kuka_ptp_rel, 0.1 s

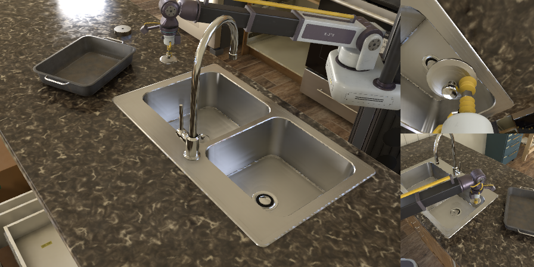R joints -22 101 183 180 0 -101 0, 819 305 284, 0 0 -100, 37 -93 0, 0. Torso joints 563. Camera 540 1726 1056, 8 -78 -62, -99 -14 5

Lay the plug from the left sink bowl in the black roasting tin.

PTP_REL {A1 1.06, A2 -0.10, A3 10.0, A4 10.0, A5 0.24, A6 -0.18, A7 0.15}
